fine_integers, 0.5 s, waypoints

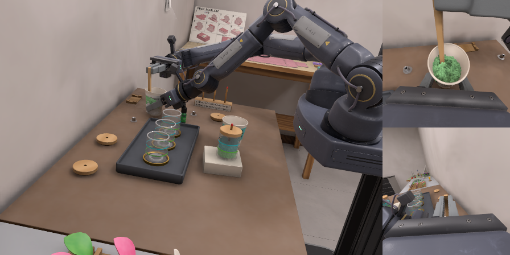R 693 -52 158, 33 94 -4, 94 -33 -5, 9. L 673 -54 30, 78 -21 -59, -26 -97 0, 52. Base. Camera 420 1112 462, 9 -92 -39, -98 -14 12
69258,-5242,15785,-15015,-10201,-13914,876,67257,-5363,2965,26754,-3547,13620,5201,0,0,0

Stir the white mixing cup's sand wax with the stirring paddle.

64767,-5623,15812,-14232,-10765,-14944,2,67242,-5423,2946,26865,-3580,13448,4902,-38,-10,1
